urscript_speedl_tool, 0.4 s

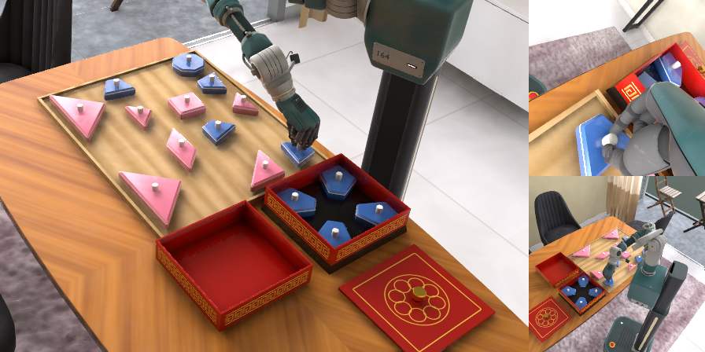R 192 1109 1438, -1 100 -1, 86 1 -50, 3, tips 15 34 124, 16 59 124, 7 44 63, -10 42 57, -22 42 51. Base. Camera 1909, 6 65 76, 100 -9 0

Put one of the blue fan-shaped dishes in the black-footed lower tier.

speedl(in_tool([-0.049, 0.033, -0.128, 0.00, 0.00, -0.03]), a=5)
rq_move(255)
set_thumb([0.000, 0.000, 0.000])
set_index([0.000, 0.000, 0.000])
set_middle([0.000, 0.002, -0.001])
set_ring([0.000, 0.000, 0.000])
set_little([0.000, 0.000, 0.000])
set_base([0.000, 0.000, 0.000])
